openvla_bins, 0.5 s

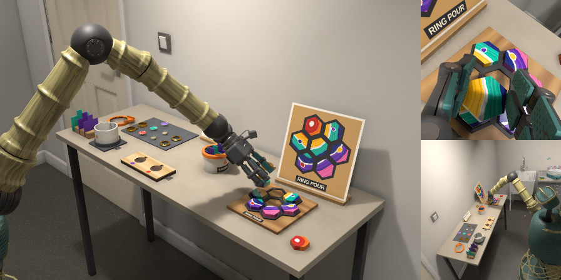R 178 116 1614, 70 71 7, -33 41 -85, 49. Base. Camera 910, -2 -90 -43

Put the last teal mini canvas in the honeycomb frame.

155 161 112 128 119 123 94 128 128 128
